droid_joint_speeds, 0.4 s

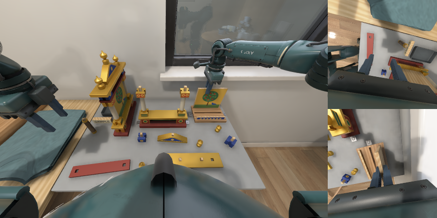R joints 103 29 -114 64 -71 80 -60, 589 -233 142, 0 0 -100, 100 1 0, 7. L joints 112 81 -91 128 -74 104 -41, 317 328 231, 0 0 -100, 100 1 0, 48. Torso joints 303. Base. Head 0 46. Camera 110 0 492, 70 0 -72, 0 -100 0

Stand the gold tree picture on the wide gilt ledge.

[0.14, -0.05, 0.06, 0.03, 0.05, 0.16, 0.08, 1.00, 0.00, 0.00, 0.00, 0.00, 0.00, 0.00, 0.00, 0.56, 0.000, 0.000, 0.000, 0.000, 0.00, 0.00]
